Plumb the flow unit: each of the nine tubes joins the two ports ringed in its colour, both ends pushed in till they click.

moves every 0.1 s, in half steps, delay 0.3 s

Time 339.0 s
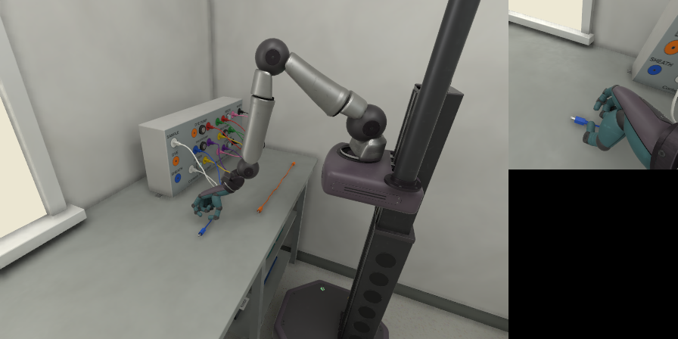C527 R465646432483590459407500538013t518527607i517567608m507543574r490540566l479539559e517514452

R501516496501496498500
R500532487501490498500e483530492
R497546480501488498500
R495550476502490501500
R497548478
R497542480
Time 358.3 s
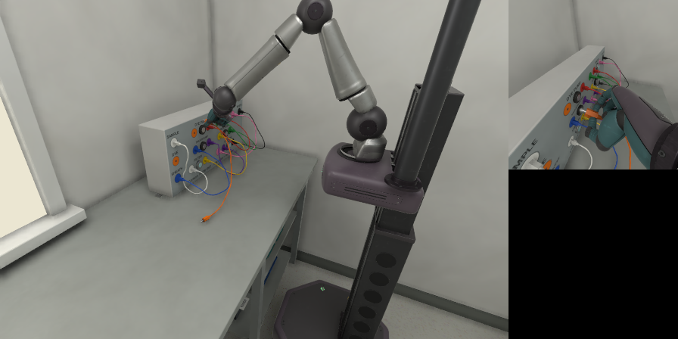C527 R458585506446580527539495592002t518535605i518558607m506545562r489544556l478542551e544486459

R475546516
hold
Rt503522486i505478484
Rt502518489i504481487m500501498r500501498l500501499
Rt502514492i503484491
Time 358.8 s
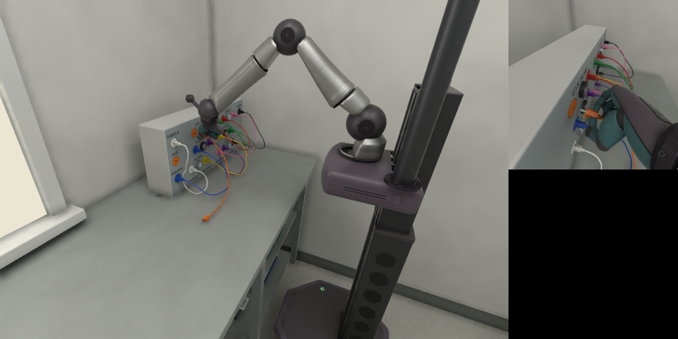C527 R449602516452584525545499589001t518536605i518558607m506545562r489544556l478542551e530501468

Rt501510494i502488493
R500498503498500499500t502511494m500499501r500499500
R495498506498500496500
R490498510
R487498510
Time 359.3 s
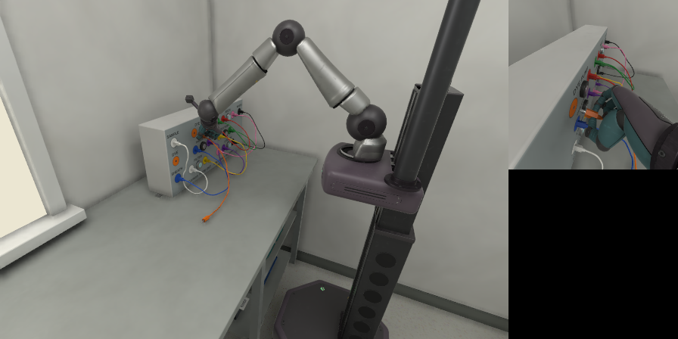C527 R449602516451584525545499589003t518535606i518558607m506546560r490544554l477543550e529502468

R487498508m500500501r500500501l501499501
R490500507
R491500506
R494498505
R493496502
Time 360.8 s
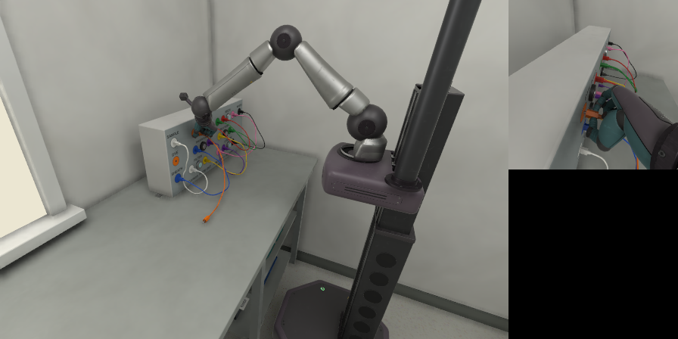C527 R444601519454585524545499589002t516536605i518559608m506545563r490543556l478542551e527505470

R460496507
R459498502
R461496498
R468496493t511524484i507470477
R469494494
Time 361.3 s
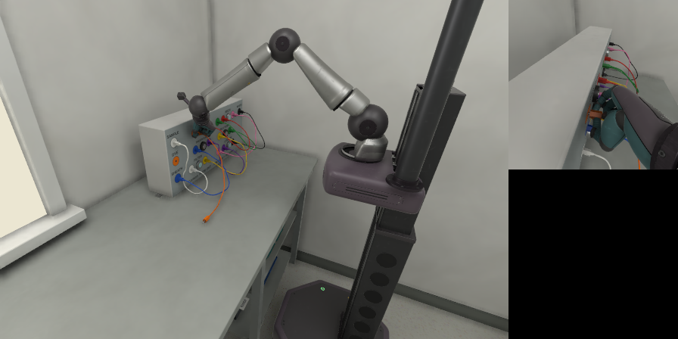C527 R442601519454585525546499589000t510539603i518560608m506545563r490543556l478542551e526507471

R478494499
R492498504499496504500e503492492
R500500507501496506500e505490494
hold
R496500505
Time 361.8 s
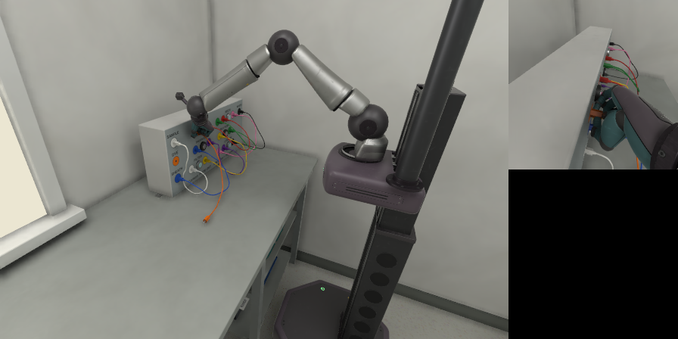C527 R441601519454585525547499588000t510540603i518562608m506545563r490543556l478542551e525508471

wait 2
R499500502t510522485i507471479
R502498501t508515491i505477485m500500502r500499502l500499501
R503498500t506500500i501493495m500499506r500498506l501498505
R504494498500498500500t504489504i499506500m500497508r500499506l501497506
R514474491t505488504i499509500m500499509r500498508l501499505
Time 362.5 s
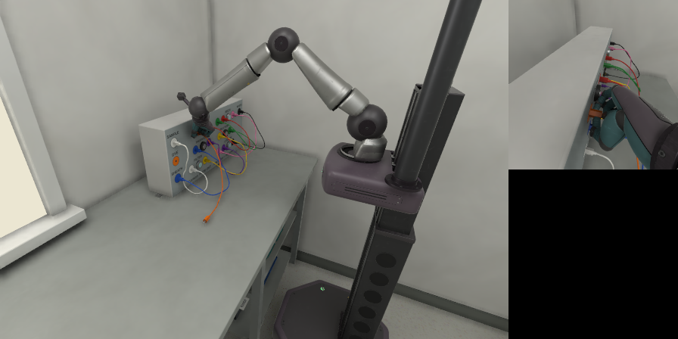C527 R441601519452584525546500589000t512539603i518561608m506545563r490543556l478542551e525507470

R532450481500496500500t503487504i499510500m500500508r500499507
R557422458500490500500t501494500i499505500m500501505r500499505l500500502
R579408432498480499500t500499499i500501500m500500502r500500502l500500502
R588420399498464496500
R591448376499450494500i500499500r500500499l501500501
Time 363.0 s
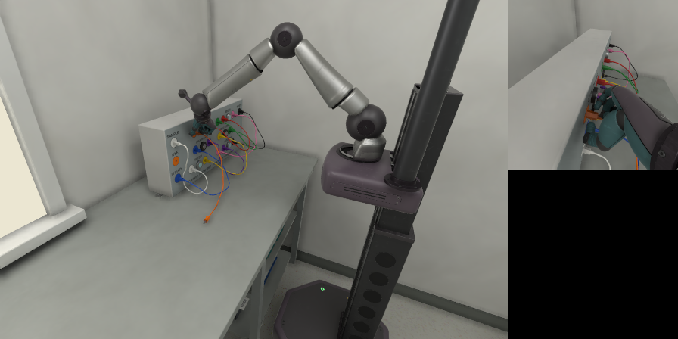C527 R444596517451584525544499590017t517525608i517570608m506543574r490540566l479539557e528503469

R586492359498438493500i500499500m500500499
R581528356498432493500
R571562358499432492500
R565584364500434493500
R558600369500436493500
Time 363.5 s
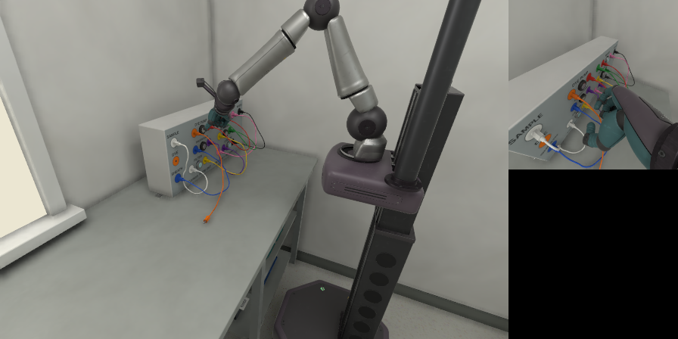C527 R461585494449585508515499599017t517525606i517569608m506543574r490540566l479539559e549483461

R556606372500436493500
R552610374500436493500
R547612378500438493500
R529626392502442494500
R505638414501450496500
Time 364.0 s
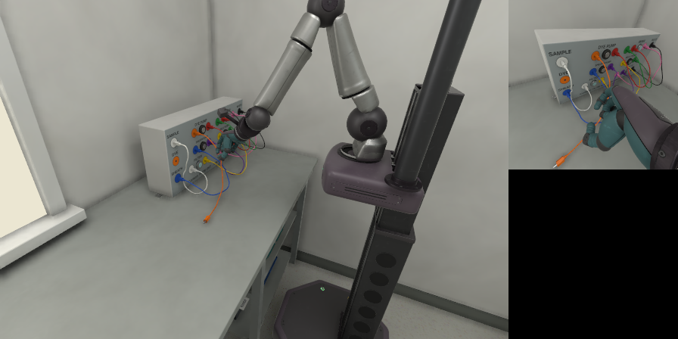C527 R474604464455588485468499595016t517525606i517569608m506543574r490540566l479539559e551482456

R472646451501462498500
R446640485500476500500
R441616508500488500500
R448584519
R468546516
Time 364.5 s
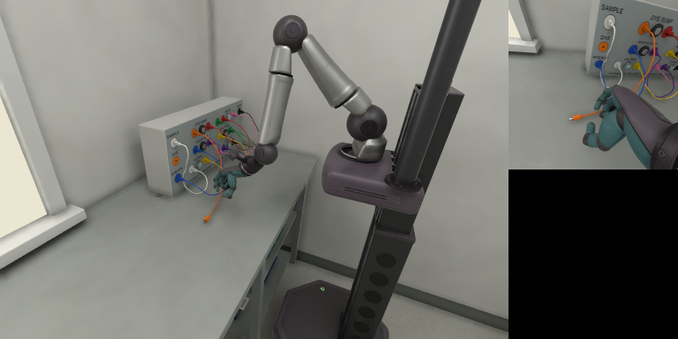C527 R476632445467590472436500577016t517525606i517569608m506543574r490540566l479539559e529499460

R486520509
hold
hold
hold
R498514499500496500500
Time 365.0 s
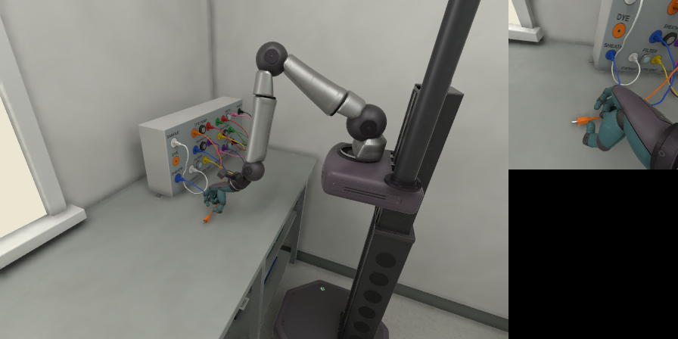C527 R468646447468590471433500574016t517525606i517569608m506543574r490540566l479539559e517516464

R494530495499492502500
R488546489499490502500
R487550488499492502500
R488546486
R490540487
R493524492
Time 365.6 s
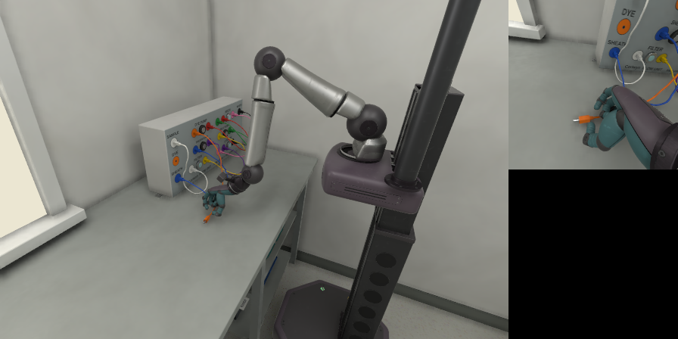C527 R467650446469590469431500572016t517525606i517569608m506543574r490540566l479539559e515521465

R498512496
hold
hold
hold
Rt500504501i500496501
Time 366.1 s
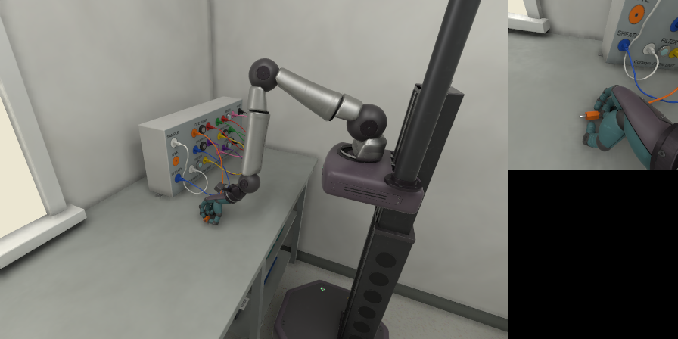C527 R464657444469590469429500571016t517525606i517569607m506543574r490540566l479539559e512528464

hold
Ri500495500
R503504500t500503500i501495500
Ri501495500
Rt499501500i500501500
Rt500510496i502490495m500500499r500501499l500500499
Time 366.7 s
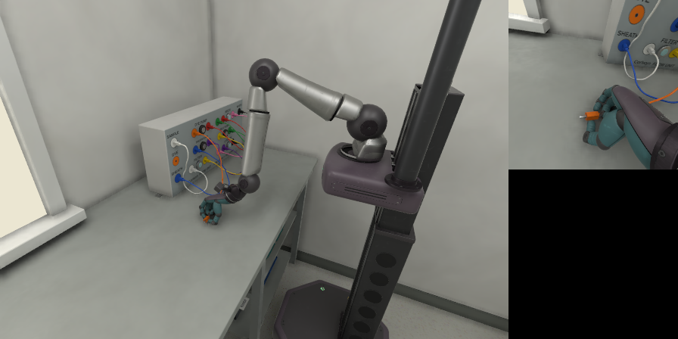C527 R464657444469590469429500571011t518528606i518564608m506543574r490540566l479539559e512528464

Rt502521490i504480488m500500497r500500497l500500498
Rt503528483i506473481l500500497
Ri505475483m500500497r500500497
Rt504525485m500500497r500500497l501501498
Rm500500497l501501498
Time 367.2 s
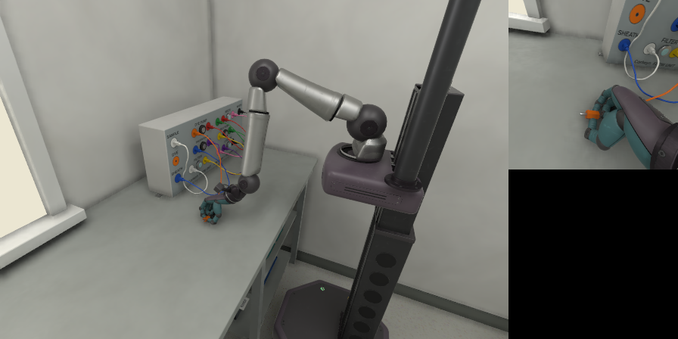C527 R464658444469590469429500571002t518534604i519559606m507543572r490540564l479539558e512528464

Ri506475482m500500497r500500497l501501498
R503502500500500500500t502524484i506474481m500500497r500500497l500500498
hold
Rt502524484m500500497r500501497l500500498
hold
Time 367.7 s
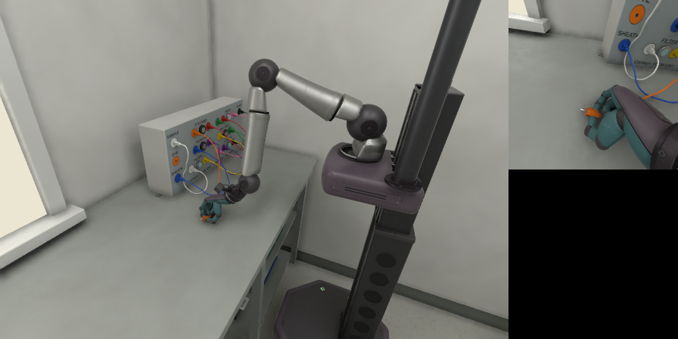C527 R464657444469590469429500571000t520537604i518559607m507543567r490540560l479540554e512528464

hold
Ri506473480m500501498r499501499l500501499
hold
hold
Rm500501500r500502499l500501499
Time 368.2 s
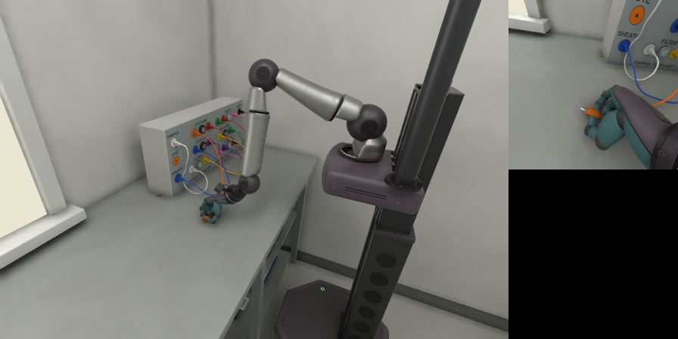C527 R464657444469590469429499571000t521537604i518560607m507544564r490541557l479540552e512528463

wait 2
R503476502
R501444506
R500398510t501522485i506473480
R500364513t500518489i505476483m500500499r500501499
R500342513t499514493i504479487m500501497r500501498l500501499
R500334513t499510495i504483490m500501498
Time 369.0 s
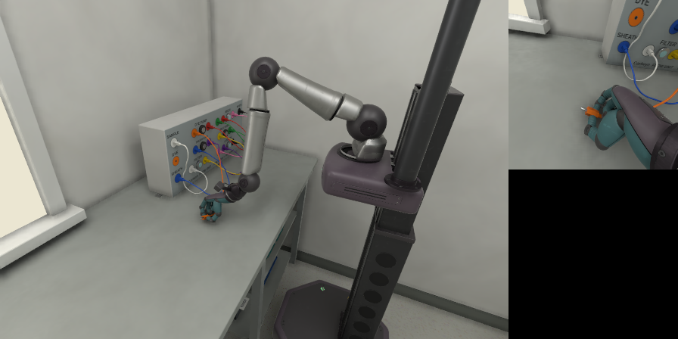C527 R464655444469590469429500571000t521538604i518560608m507545563r490543556l478542551e513525463

R499332514t499512494i504482488r500500499
R498334516499504502500t500516492i505479486m500499501l500499501
R496340525498516503500i505480486r500500501
R494352535496532505500t499513493i504482488e610418427
R491382546494552508500t499512494i504484489l501500500e580446430
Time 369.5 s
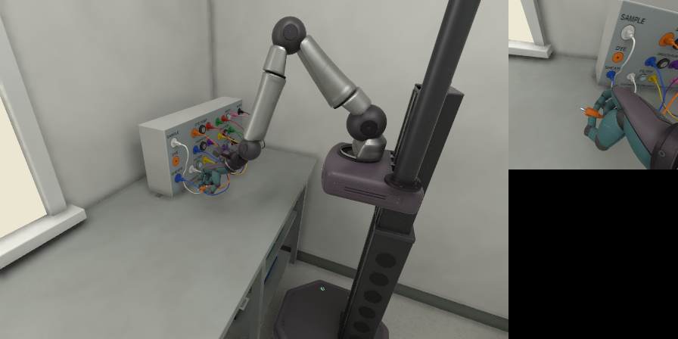C527 R463624446469590469429500571002t520536604i518560609m507546561r490544554l478543550e531497460

R487416550492566511500t499515492i504481487m500500501
R488452556492574511500t500518490i505479484l501500500
R488472559493578512500t501520488i506477482
R490492560496580512500t501522486i506475479
R490504557498580513500t501520489i506477482
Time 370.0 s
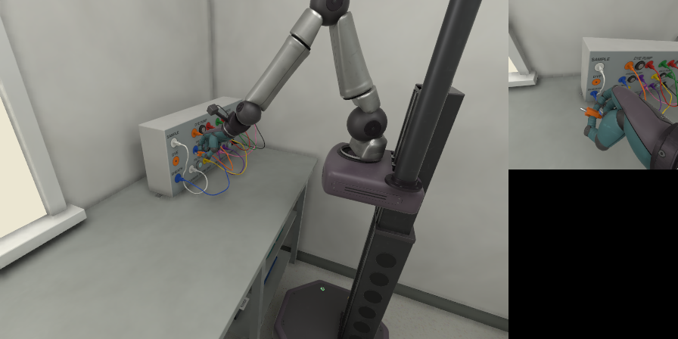C527 R461595454458587476449499586001t520536604i518559609m507545562r490544555l478542550e551481447

R488518556500578513500t501522487i506475480
R482532557502576514500t500519489i505477482
R470554560503572512500t499515492i504480486m500501498r499500499l500501499
R456574562504564511500t499511495i504484489
R444590558504546508500t499510496i503485490m500500499
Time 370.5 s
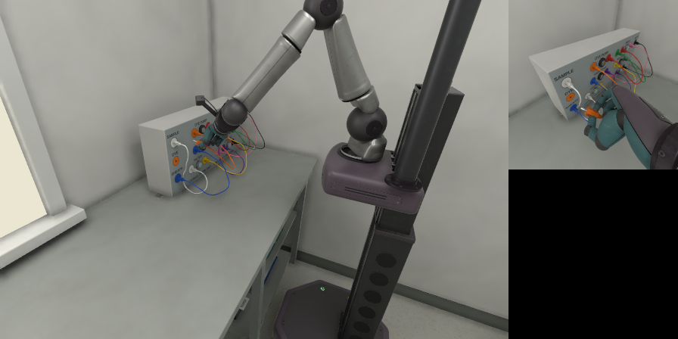C527 R457593467443582502503500600001t520537604i518559608m507545562r490544555l478542550e545485443

R436596552504526505500m500499501l500499501
R435596544t499512494i503484489r500500501
R436592539t500516492i504481487
R443582532499500502500t501518490i505479484m500500501e446590509
R454566525t501521488i504477481l501500500
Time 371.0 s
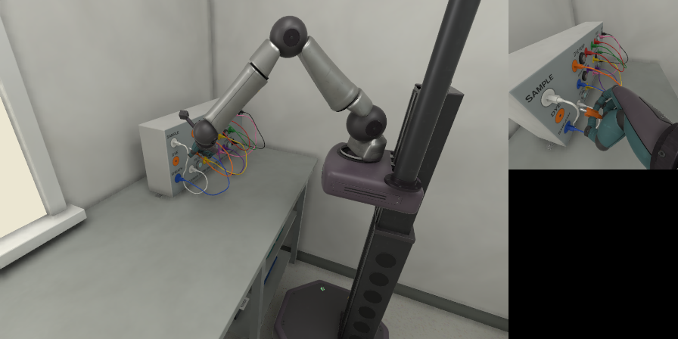C527 R447608480444578528544499590002t520536605i518559608m507545561r489544555l478543550e524503442

R471542516t502523486i506475479
hold
Rt501519490i505478484m500500499r500500499
Rt500515493i504481487m500501498r500501498l500501499
Rt499510496i503485490
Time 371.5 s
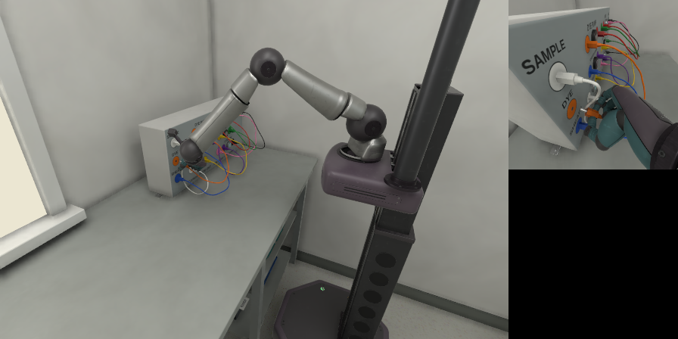C527 R435624486444578529545500589001t520536604i518559608m507545562r490544556l478542551e513521444

Rt500510496m499500500r500500499
Rm500499501r500500501l501499501
Rt500513494i502484491
hold
hold
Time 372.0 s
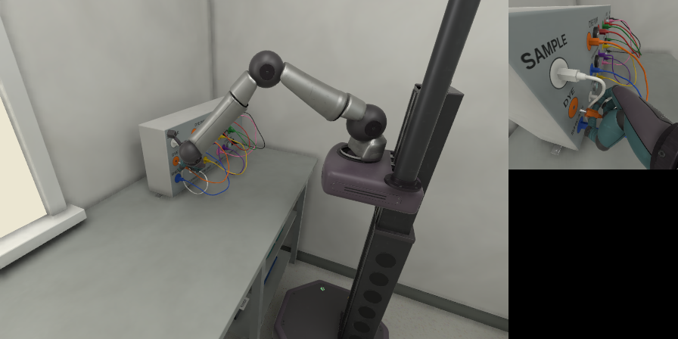C527 R435625487444578528545500589002t519535605i520559609m506546561r490544554l477543550e513522444

hold
hold
hold
hold
R502494501494500491500
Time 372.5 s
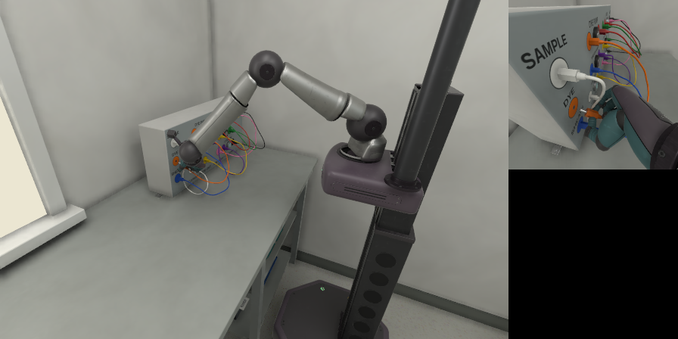C527 R435625487444578528545500589002t519535605i518559609m507545562r490544556l478542551e513521444

R500490503490500480500
R498484506486500472500
R498486506486500472500
R494488505490500480500
R491494506
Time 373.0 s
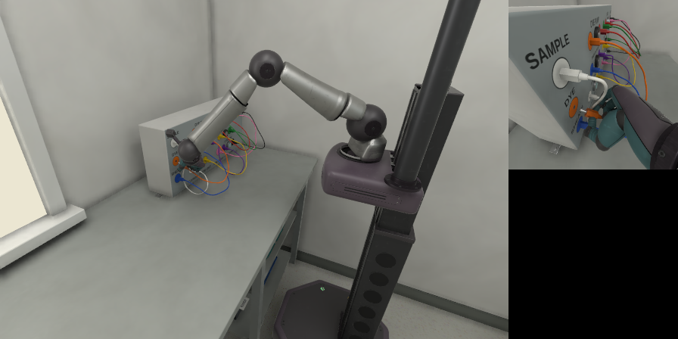C527 R435625486447580527545500589002t519535605i518559609m507545562r490544556l478542551e513521446

R490496507
R490498507
hold
hold
Rt501515493i504483489m500500501r500499500
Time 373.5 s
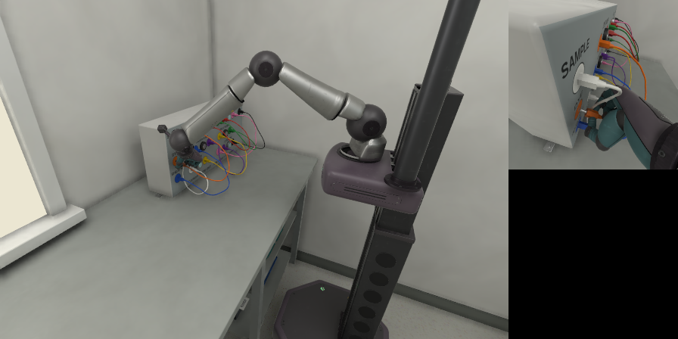C527 R433623487458588521545500589002t519535605i518559609m507545562r490544556l478542551e513522452

Rt501518490i504480486
Rt501520488i505478484
Rt502523486i506476482
Rt503526482i506473477
R499496502t503527481i507472476
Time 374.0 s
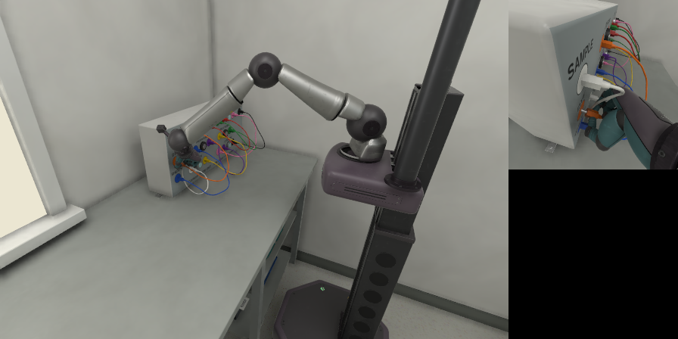C527 R433624488458588521545500589002t519536605i518559609m507545562r490543556l478542551e512523452

R496494502t503526482
R496490502
R494486501
R493480500
R488476499
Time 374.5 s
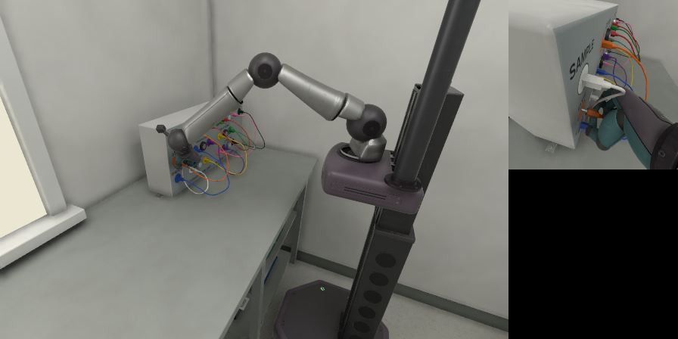C527 R432624488458588521545500589000t518537604i518559609m507545563r490543556l478542551e512523452

R486472499
R484476501
R482476504
R480480507
R476482509
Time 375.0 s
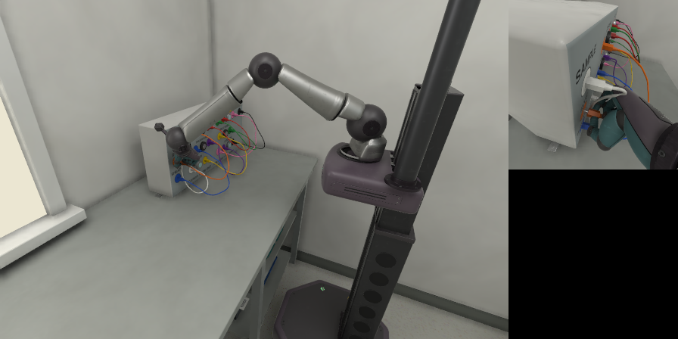C527 R431622487458588522545500589000t516538604i518560609m507545563r490543556l478542551e512523452

R472488511
R467492510t507526480i508469475
R466492509
R465492506
R469490504t509523483
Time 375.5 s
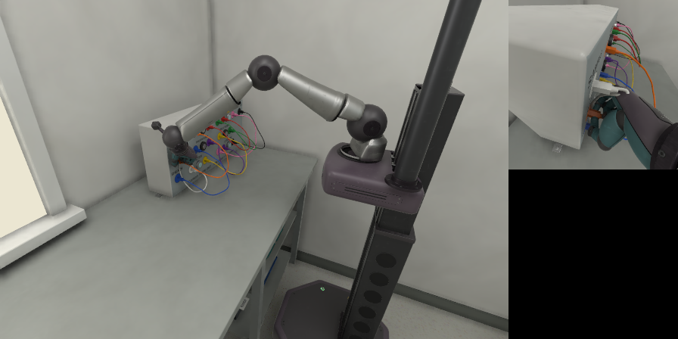C527 R429621488458588523546499589000t515538605i518561609m507545563r490543556l478542551e511525452

R470488503
R478490506500496507500
R491498508507496520500
R499500512509496524500
R497500510507496518500
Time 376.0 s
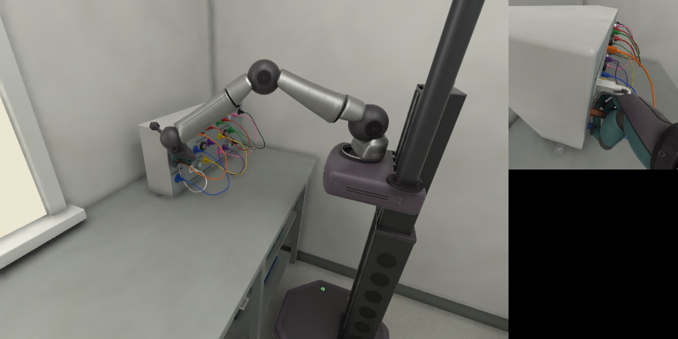C527 R428621488458588524547498588000t512542603i517564609m507545563r490543556l478542551e510528452

hold
hold
hold
hold
hold
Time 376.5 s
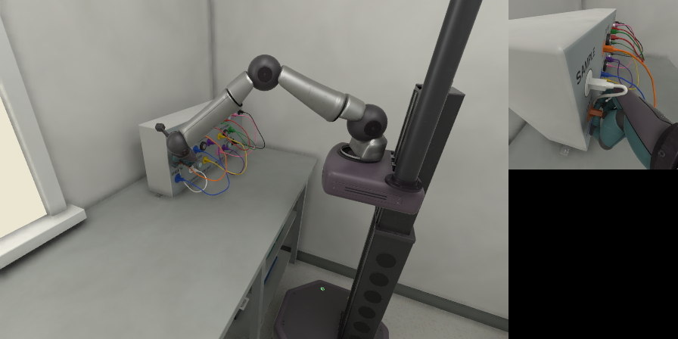C527 R428621488448581527545499589000t512541604i518563609m507545562r490543556l478542551e511524449

R498498506t508520486i507470480m500500502r500500501l500500501e500500493
R502498501t507509495i504481490r500499504l500500503
R503498500t505494502i501497497m500497508r500497509l500499505
R504494498t504488503i500505499m500498510r500499506l501498504
R513478492t504488503m499499510r500499504l501499503
R528458486t501490501i499505499m499501509r500500504l500500503
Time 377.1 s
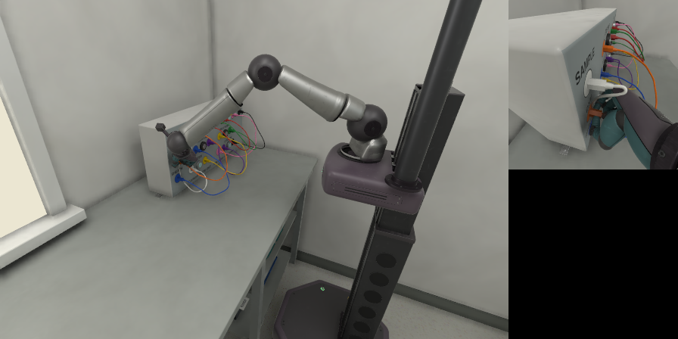C527 R428621488448581527545499589000t513539604i518562609m507545563r490543557l478542552e512524448

R548430479t500497500m499502506r500500504l500500502
R564404471i500501500m500501502r500500503l500500502
R572392467t500502500i500499501m500500499r500500501
R574392465t500501500
R575394464498498499500i500498500l501499501e579406484
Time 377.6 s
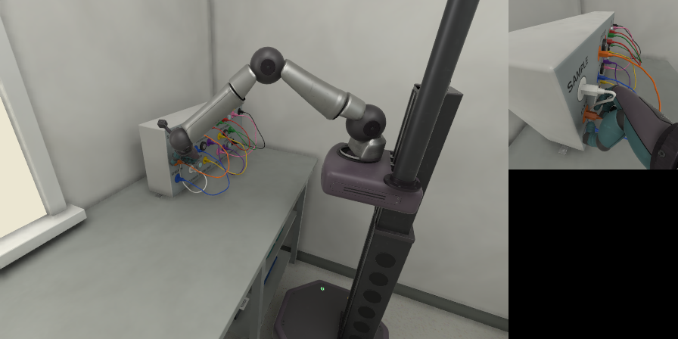C527 R431615486448581527545499589015t518526607i517568607m506543576r490540565l478540558e515517447

R580400460498496499500
R591416456498486496500
R603438450496476492500
R611474446495464486500
R613502442495454484500
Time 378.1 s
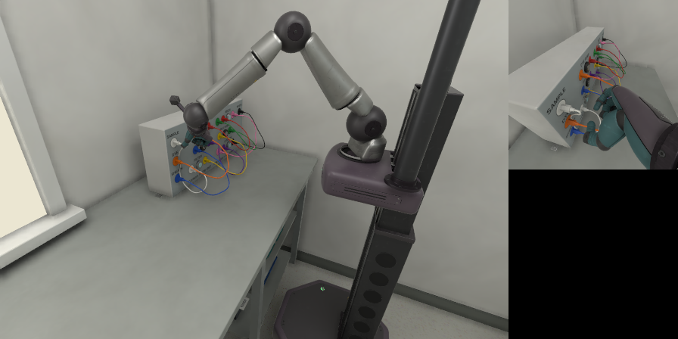C527 R446593478447581526544500590013t517527607i517567608m506543575r490540566l479539559e531496444

R612524441496450482500
R606530445496450482500
R589526454498458483500
R567520468500468487500
R539510482
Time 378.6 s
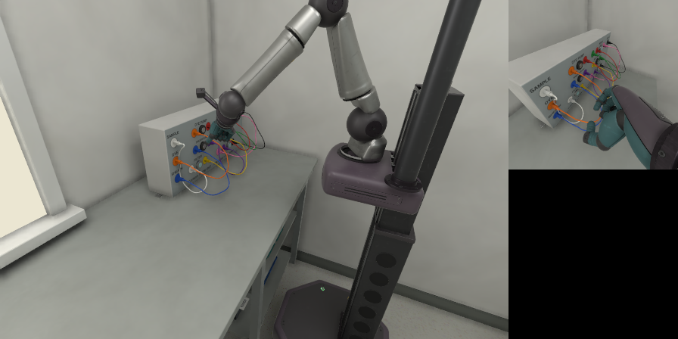C527 R468588466450586510519500598013t517527607i517567608m506543574r490540566l479539559e551481444

R519504492500492497500
hold
hold
hold
hold
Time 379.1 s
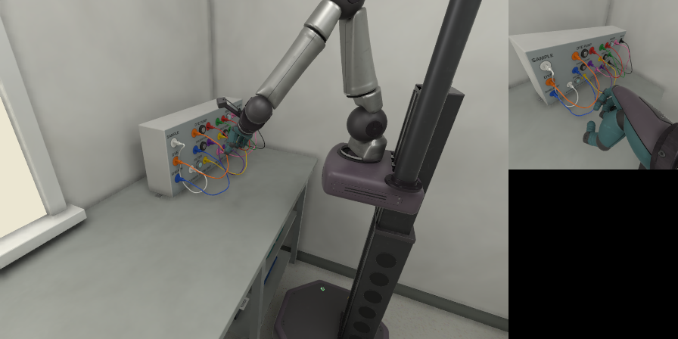C527 R481592459456590499498500600013t517527607i517567608m506543574r490540566l479539559e559477444

hold
hold
hold
hold
hold
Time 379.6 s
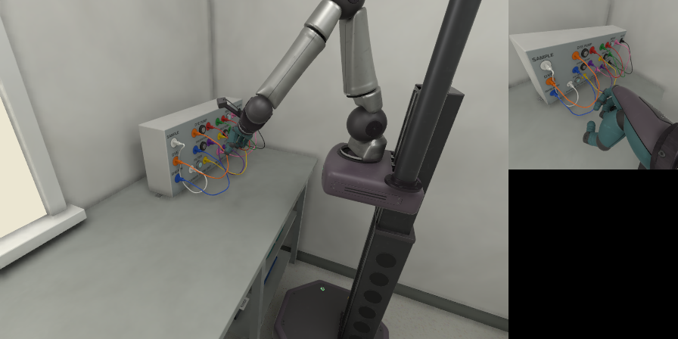C527 R481592459456590499498500600013t517527607i517567608m506543574r490540566l479539559e559477444

hold
hold
hold
hold
hold
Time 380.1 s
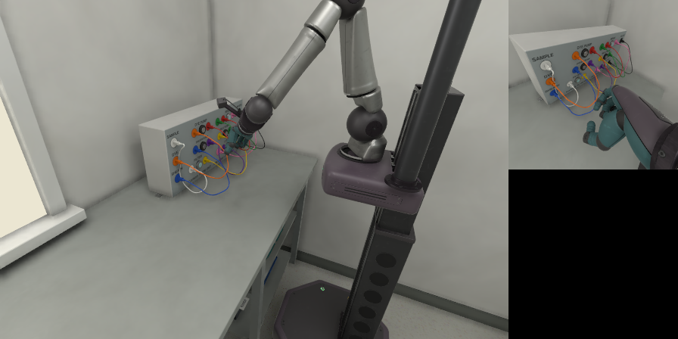C527 R481592459456590499498500600013t517527607i517567608m506543574r490540566l479539559e559477444

done
